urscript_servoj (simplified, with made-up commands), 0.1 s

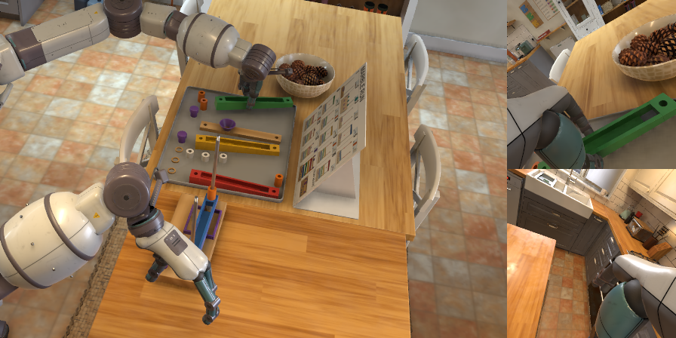R joints 143 65 -73 87 67 -98 43, 778 -552 288, 0 0 -100, 87 -50 0, 119, tips 21 -14 152, 30 130 154, 6 130 155. L joints 143 37 -113 63 78 -108 125, 896 446 51, 0 0 -100, 27 -96 0, 15, tips 21 -32 153, 23 -81 155, 9 -54 81. Torso joints 286. Base. Camera 816 -1385 1345, 6 75 -65, 99 3 12
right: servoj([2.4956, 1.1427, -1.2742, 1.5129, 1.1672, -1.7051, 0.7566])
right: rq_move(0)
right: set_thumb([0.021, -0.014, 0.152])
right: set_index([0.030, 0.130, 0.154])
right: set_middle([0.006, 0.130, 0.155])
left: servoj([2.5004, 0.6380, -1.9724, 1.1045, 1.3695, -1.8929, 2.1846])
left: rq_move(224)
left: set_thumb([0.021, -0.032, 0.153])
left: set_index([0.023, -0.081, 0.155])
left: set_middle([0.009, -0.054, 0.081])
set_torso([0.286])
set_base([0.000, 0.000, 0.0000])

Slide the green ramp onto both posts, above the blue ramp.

right: servoj([2.4947, 1.1429, -1.2746, 1.5132, 1.1671, -1.7043, 0.7571])
left: servoj([2.5443, 0.6378, -1.9536, 1.1000, 1.3533, -1.9205, 2.1123])
left: rq_move(254)
left: set_thumb([0.023, -0.054, 0.147])
left: set_index([0.026, -0.060, 0.148])
left: set_middle([0.009, -0.055, 0.079])
set_base([0.000, 0.000, -0.0001])
